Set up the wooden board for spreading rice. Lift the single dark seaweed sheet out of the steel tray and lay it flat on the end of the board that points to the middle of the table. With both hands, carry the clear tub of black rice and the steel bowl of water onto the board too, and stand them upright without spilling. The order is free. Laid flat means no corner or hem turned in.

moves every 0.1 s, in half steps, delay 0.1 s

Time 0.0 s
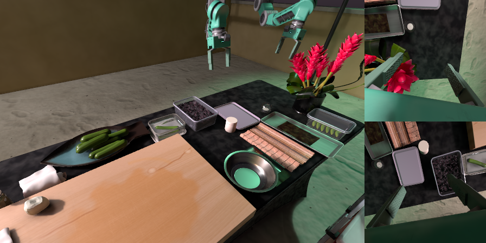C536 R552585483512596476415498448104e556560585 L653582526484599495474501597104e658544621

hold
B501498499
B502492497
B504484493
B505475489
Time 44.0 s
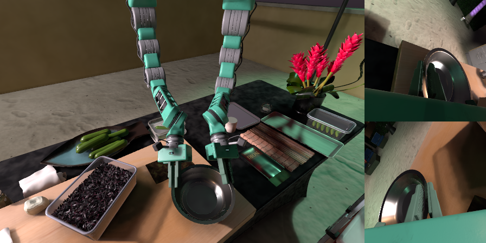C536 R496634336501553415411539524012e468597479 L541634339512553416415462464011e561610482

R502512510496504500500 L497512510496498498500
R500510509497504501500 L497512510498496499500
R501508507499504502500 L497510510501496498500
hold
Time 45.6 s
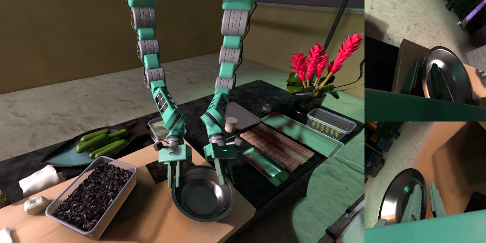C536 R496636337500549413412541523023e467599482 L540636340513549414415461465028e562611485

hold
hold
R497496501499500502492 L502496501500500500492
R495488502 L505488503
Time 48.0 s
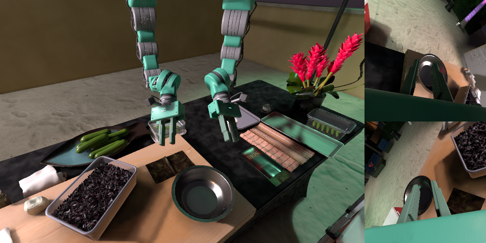C536 R490605356500550413412541523028e463605496 L544604360513550414415461465028e565610496

hold
hold
hold
hold
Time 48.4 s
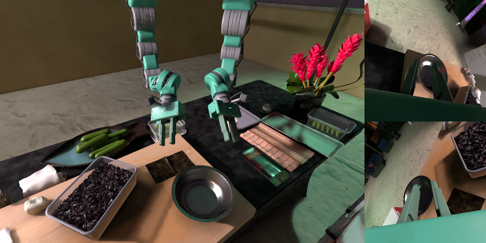C536 R490605356500550413412541523028e463605496 L544604360513550414415461465028e565610496

hold
hold
hold
hold
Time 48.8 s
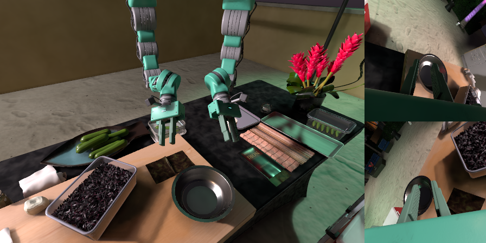C536 R490605356500550413412541523028e463605496 L544604360513550414415461465028e565610496

done
